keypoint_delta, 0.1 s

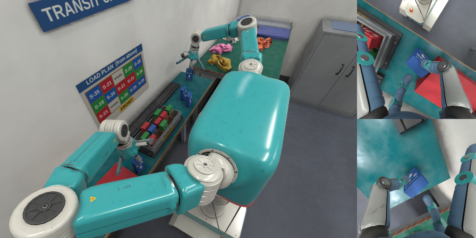R 69 644 1109, -17 98 3, 16 0 99, 40, tips 0 -27 124, 94 0 111, 0 27 124, -96 0 108. L -188 639 389, 11 98 13, 73 1 -68, 25, tips 0 20 124, 96 0 109, 0 -19 123, -93 0 111. Base. Camera 744, -1 73 69, 100 2 0

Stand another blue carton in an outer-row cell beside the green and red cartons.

R500512500501499507498499493t500504499i501500498m500495499r501500501 L500500500503500497497500503i500500500m500500500r497500497 B500500500
